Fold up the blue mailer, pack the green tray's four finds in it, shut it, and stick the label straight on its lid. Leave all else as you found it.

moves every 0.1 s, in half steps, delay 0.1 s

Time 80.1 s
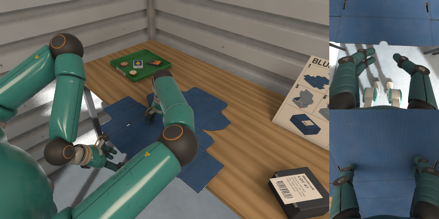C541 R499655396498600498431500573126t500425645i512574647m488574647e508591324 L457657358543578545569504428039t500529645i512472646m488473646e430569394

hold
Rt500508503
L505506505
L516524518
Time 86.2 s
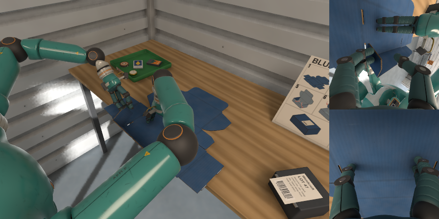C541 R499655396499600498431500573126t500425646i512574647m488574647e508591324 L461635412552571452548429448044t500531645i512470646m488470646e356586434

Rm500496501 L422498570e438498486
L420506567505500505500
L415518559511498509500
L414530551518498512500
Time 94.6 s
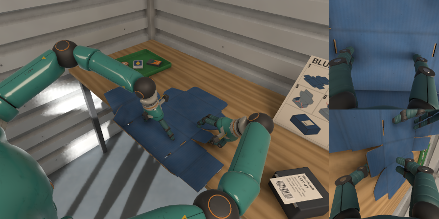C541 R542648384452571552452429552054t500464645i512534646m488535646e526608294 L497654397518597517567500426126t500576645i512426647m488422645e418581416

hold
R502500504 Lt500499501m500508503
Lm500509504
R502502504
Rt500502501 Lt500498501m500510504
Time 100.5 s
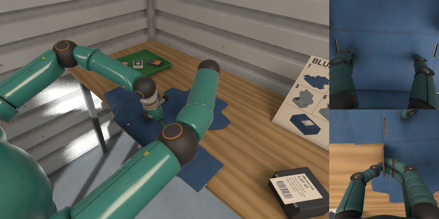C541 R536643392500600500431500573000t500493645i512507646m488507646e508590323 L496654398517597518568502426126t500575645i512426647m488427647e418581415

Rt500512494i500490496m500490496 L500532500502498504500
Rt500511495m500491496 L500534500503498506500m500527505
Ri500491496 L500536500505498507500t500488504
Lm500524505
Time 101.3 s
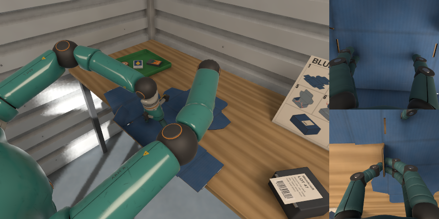C541 R536643392500600500431500573000t500492645i512507647m488508647e508590323 L496653397516597519568503426126t500575646i512426647m488433649e419580415

R488488487498500502500i500492496 Lm500514504
R484486482496500502500 Lm500513504
R479488478496500502500 Lm500512503
R477490477497500504500 Lt500491503m500511503
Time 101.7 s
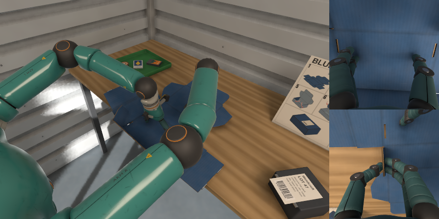C541 R533641389500600499431500573000t500492646i512507647m488507647e511587318 L497653397517597519568503426126t500574646i512426647m488432649e419580415

R477494477497500504500 Lm500510503
R477498477497500504500 Lm500508502
R477502477497500504500 Lm500507502
R477506477495500505500e509488477 Lt500492503m500506502
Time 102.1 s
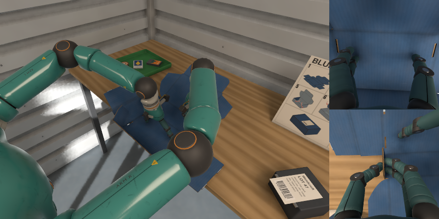C541 R528639384498600498431500573000t500492645i512507646m488508647e515586312 L497653397517597519568503426126t500573646i512426647m488432649e419580415

R477508477e509490479 Lt500493502m500505501
R479512478497500504500 Lm500504501
R481514480497500504500 Lt500494502m500503501
R488512485 Lt500494502m500502501
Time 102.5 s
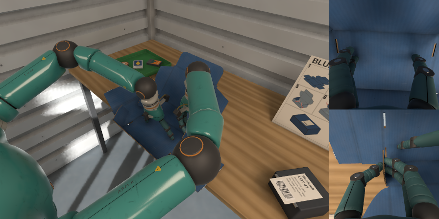C541 R523640380496600496431500573000t500492645i512507646m488508647e517584308 L497653397517597519568503426126t500573646i512426647m488431648e419581415

Lt500495502m500501501
Lm500500501
Lt500496502m500499500
Rt500512494i500491496m500490496 L496530502m500498499
Rt500519490i500486493m500484493 L490494499t500497501m500497499
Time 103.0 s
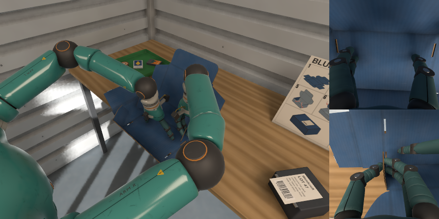C541 R522641379495600496431500573000t500492645i512507646m488508647e517585307 L497653397517597519568503426126t500573646i512426647m488431649e419581415

Rt500522487i500483491m500482491 L485448494t500497501m500496498
Rt500522487m500482491 L486406488504498503500t500498501m500496499
Ri500483492 L480396486500496502500t500503499m500497499e478442489
L465410494490488499500t500504498
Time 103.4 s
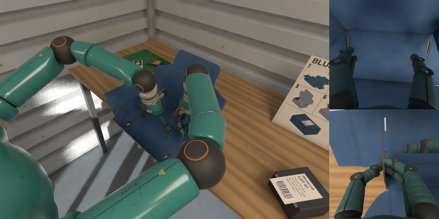C541 R522641379495600496431500573000t500493645i512506646m488507646e517584307 L494640395514597520568505427126t500571647i512426647m488427647e416572413

L448430505481482496500
L439456512475478497500t500502499
L437474512473474495500
L439484514473474495500
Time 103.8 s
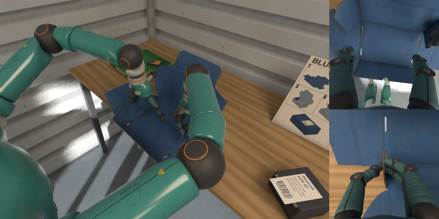C541 R522641379495600495431500573000t500493645i512507646m488507646e517584307 L482626396515599508578494438126t500575645i512426647m488426647e401568421

L439486514473474495500
L437486514473474495500
L437486514473474495500
L439486514473474495500
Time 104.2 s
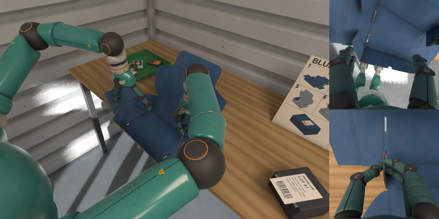C541 R522641379495600495431500573000t500493645i512507646m488507646e517584307 L469623399519598492588479457126t500575645i512426647m488426647e384570428

L440486516473474495500e413510515
L440486516473476495500
L440488516473476495500
R500508500 L446494517471474496500
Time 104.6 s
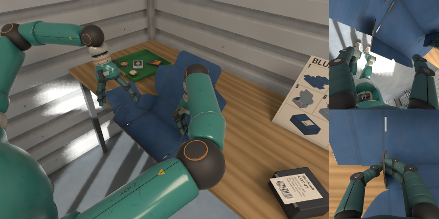C541 R522641379495600495431500573000t500493645i512507646m488507646e517584307 L455619402526594477593469480126t500575645i512426647m488426647e364574431

L450500518471474496500
L454504522473476495500
L457508524473476495500
L461510523473474495500
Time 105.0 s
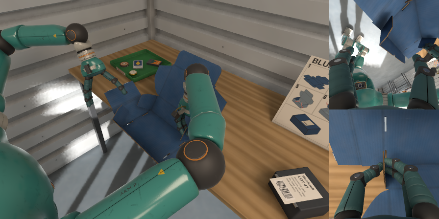C541 R522641379495600495431500573000t500493645i512507646m488507646e517584307 L445619406536586464593464506126t500575645i512426647m488426647e347579430

R500508500498500500500 L463514525473474495500
L465518527473474495500
L467520528473476495500
L467520528473476495500
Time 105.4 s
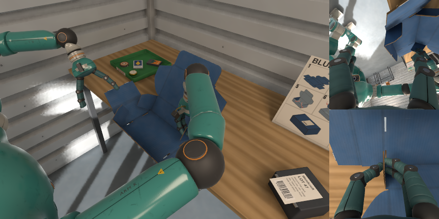C541 R522641379495600495431500573000t500493645i512507646m488507646e517584308 L437622412547576455588464532126t500575645i512426647m488426647e333584426

L469520528473474495500
L469520526473474495500
L469520526473474495500
L469522528473474495500
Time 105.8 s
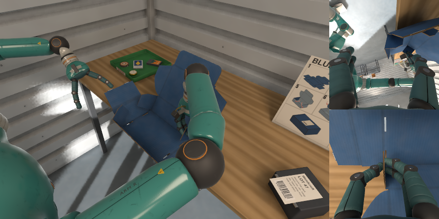C541 R522641379495600495431500573000t500493645i512507646m488507646e517584308 L431625417557566451580469552126t500575645i512426647m488426647e326586422

L469522528473474495500
L469520528475476495500
L471518526477476495500
L482512516485486496500
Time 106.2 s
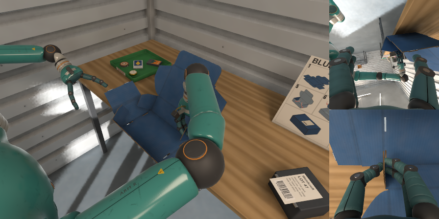C541 R522641379495600495431500573000t500493645i512507646m488507646e517584308 L424630423569554452566479572126t500575645i512426647m488426647e318587417

L495504505494496499500
hold
hold
hold
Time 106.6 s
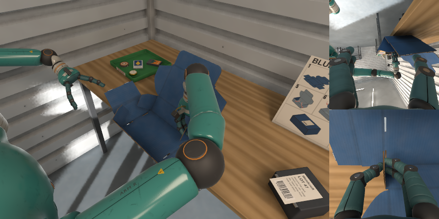C541 R522641379495600495431500573000t500493645i512507646m488507646e517584308 L422631425573549453561483577126t500575645i512426647m488426647e315587415

hold
R497510494503500496500 L534526512496502501500
R493514491509500489500 L567548520492506501500
R491516491512500486500 L573550503496506499500
R491516491512500486500 L562538480502504498500
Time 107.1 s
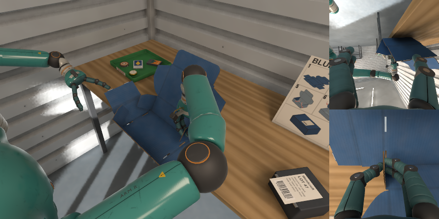C541 R521641378500600500431500573000t500493645i512507646m488507646e519583302 L431638427571548449564486576126t500575645i512426647m488426647e327588424

R495514493 L551522469510504497500
R499510496502500498500 L545508470518504496500i500501500m500501500
L535496471524496497500
L531488472528486500500t500499501
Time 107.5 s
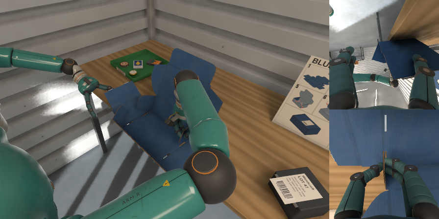C541 R520642377505600505431500573000t500493645i512507646m488507646e520583300 L442642421571551452565478572126t500575645i512426647m488427647e331588426

L527488474527482505500t500499500
R500510500 L527488474525480507500t500498500i500501500m500501500
L527490474523478507500t500496501i500503501m500502501
L527492474521480507500t500499500i500501500m500500499e521484505
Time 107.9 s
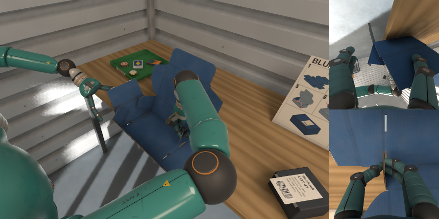C541 R520642377505600505431500573000t500493645i512507646m488507646e520583300 L448639415575561473556465575126t500574645i512428647m488428647e331587426

L527494476519480510500m500500499
L529494476522478511500m500500499
R500512498502500498500 L529496478522476513500t500499500
R495518493508500487500 L533496478522476513500t500499500
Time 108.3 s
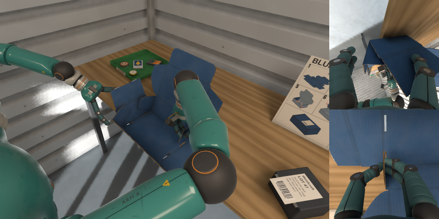C541 R520642377505600505431500573000t500493645i512507646m488507646e520583300 L453638410573568491549458576126t500573646i512428647m488428647e337584428

R490524487517500478500 L531496478520478514500
R490530485521500475500 L519498488513486508500
R490532487523502475500e509496463 L508498497
R488534487523502473500e506494469 Lt500501500
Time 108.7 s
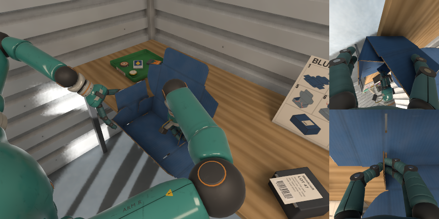C541 R518644375518597516431501573000t500493645i512507646m488507646e522582293 L458637406567574511542451577126t500572646i512428647m488428647e352579431

R491530489521500475500e505502479
R495522495
R500514498502500498500
R502512498
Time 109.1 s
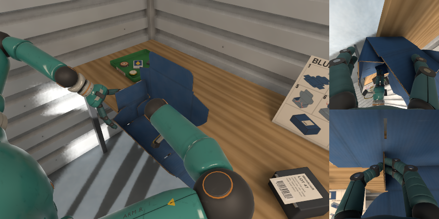C541 R516648374534589530432501573000t500493645i512507646m488507646e523581288 L458637406567574511542451577126t500573646i512428647m488428647e352579431

hold
R502514498 L502502500m500501500
R502516498 L507500495505498505500t500495501i500503501m500504501e524484499
R502520498 L515498490509498511500t500489503i500508502m500508502
L519496488512498513500t500481505i500514504m500514504
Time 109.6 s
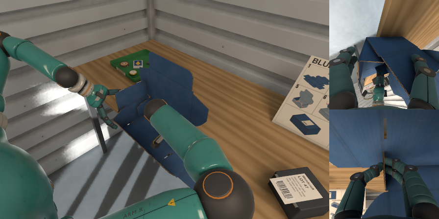C541 R516648374534589530432501573000t500493645i512507646m488507646e523581288 L459637406565575514542450576124t500571646i512429647m488430647e357576431

L517496490509498511500t500482504i500514503m500514503
L514492496503496508500t500477503i500517503m500518503
L512492502499494504500
L513492504496494501500t500482500i500510500m500513501
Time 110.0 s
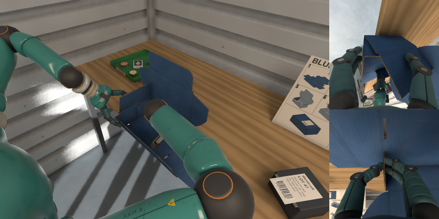C541 R516648374534589530432501573000t500493645i512507646m488507646e523581288 L462636405559579519543449575092t500555650i512447651m488444650e364573431

L513494508498494498500t500486498i500508499m500511499
L515496510501492496500t500492497i500504498m500507498
L513498508505490493500t500497497i500501498m500504498
Lt500501497i500500497m500503498
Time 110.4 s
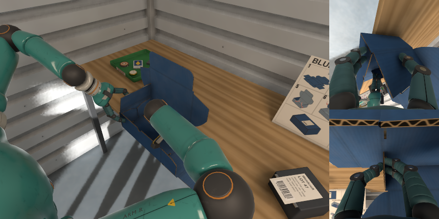C541 R516648374534589530432501573000t500493645i512507646m488506646e523581288 L464634406559578523537449577073t500543648i512454650m488452649e366573431

L506500501t500503498i500499497
Li500500498m500504499
Lt500498499i500503499m500506499
L506500503502502498500m500507499
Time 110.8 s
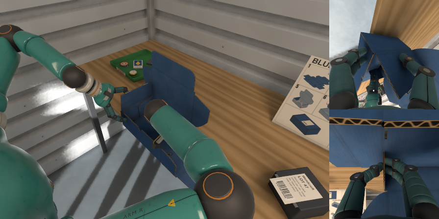C541 R516648373534589530432501573000t500493645i512507646m488506645e523581288 L464634406560577524536447577075t500545646i512454647m488452647e367573431

L513500504506512499500t500496499i500504499
L517500504510524501500i500503500m500507500
L516500500511530505500t500498500i500502500m500505500
L513502494507530511500t500499500i500501500m500503500e502492498
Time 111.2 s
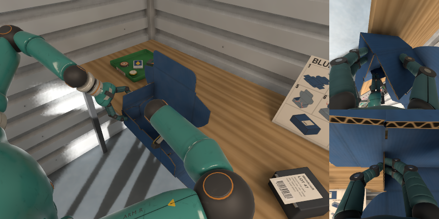C541 R516648373534589530432501573000t500492645i512507646m488506645e523581288 L466634407562576521545444570071t500544645i512457646m488455646e366574431

L513504492504530516500t500501500i500500501m500501500e511488495
L515506490500532518500t500498500i500501500m500501500e517488494
Rm500485493 L515508490497530523500t500494500i500504500m500503500e528490494
L513508490495526527500t500491500i500506500m500505500
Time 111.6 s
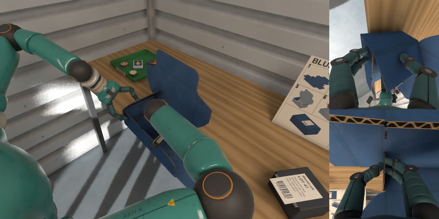C541 R516648374534589530432501573000t500493645i512507646m488506645e523581288 L468635406555583510564449557071t500545645i512457647m488457646e369571430

L513510492492522529500t500491500i500506500m500505500
L511514495488518530500t500493500
L510516497486514530500t500493500i500505500m500503500
L506514497486512530500
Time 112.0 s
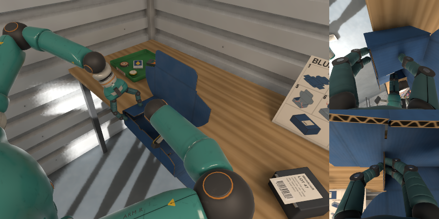C541 R516648374534589530432501573000t500493645i512507646m488506645e523581288 L470636404538592498580468550062t500540645i512460647m488462646e378571429

L498510500492518529500t500498500i500501500m500499500
L490506503497524527500t500502500i500498500m500496500
L487504506501528524500t500509500i500490500m500489500
L487502508505530522500t500503500i500495500m500495500
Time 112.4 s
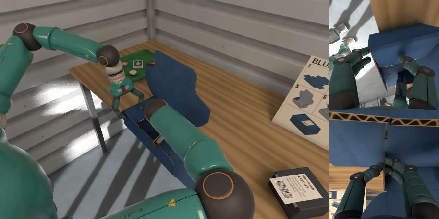C541 R516648374534589530432501573000t500493645i512507646m488506646e523581288 L468637404520598491591485539065t500543645i512461647m488461647e385571428

L493502511508532519500t500506500i500493500m500493500
L500502514510532517500t500500501i500500499m500499500
L500504514512532515500t500499500m500501500
L502504514513534510500t500495500i500504500m500505500e523492489
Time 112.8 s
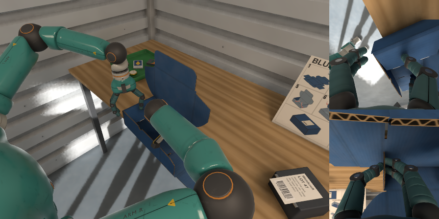C541 R516648374534589530432501573000t500493645i512507646m488506646e523581288 L467636407506600495599495516076t500548646i512455647m488454647e391571426

L508506515515534504500i500502500m500503500
L512506513514532498500t500488500i500507500m500507500
L512508513514532496500t500481498i500514499m500514499
L510508513513534494500t500481497i500515498m500515498
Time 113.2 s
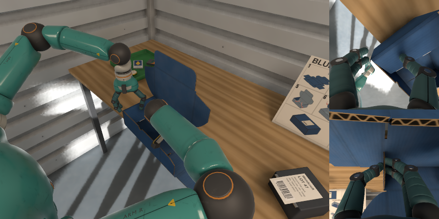C541 R516648374534589530432501573000t500493645i512507646m488506646e523581288 L468636409506600505599495491064t500541645i512459646m488460647e392570425

L509508511511534493500t500477495i500518497m500518497
L507508511509534491500t500482495m500515497
L507510511507532489500t500480495i500516497m500520496
L509510509506532487500t500487497i500511499m500516497
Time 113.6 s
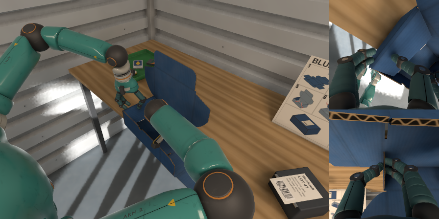C541 R516648374534589530432501573000t500493645i512507646m488506646e523581288 L471636411515598511593490466028t500521641i512478644m488472645e389571427

L509510509504532485500t500493500i500506500m500513498
L509512509502532486500t500499501i500500501m500510499
L509512509502534486500t500503503i500496502m500507500e471512512
L511514509500534486500t500509504i500493503m500502501
